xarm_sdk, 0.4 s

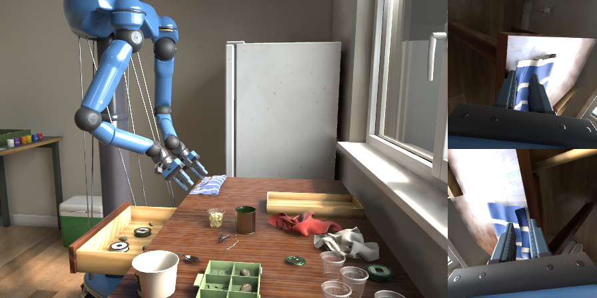R 291 -144 780, 70 0 -72, -72 1 -70, 25. L 304 91 774, 71 0 -71, 71 -1 71, 23. Base. Camera 716 -1664 1215, -17 97 -17, 99 17 0
right.set_servo_cartesian([290.5, -143.6, 780.1, -135.8, 0.3, -90.3])
right.set_gripper_position(222)
left.set_servo_cartesian([303.9, 90.7, 774.1, 134.9, -0.2, 89.6])
left.set_gripper_position(208)
base.move(0.0, 0.0, 0.0)

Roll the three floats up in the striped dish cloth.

right.set_servo_cartesian([298.9, -143.9, 796.8, -141.1, -0.1, -90.8])
left.set_servo_cartesian([306.2, 91.0, 786.9, 140.2, 0.0, 89.6])
left.set_gripper_position(245)
base.move(0.2, -0.1, 0.0)
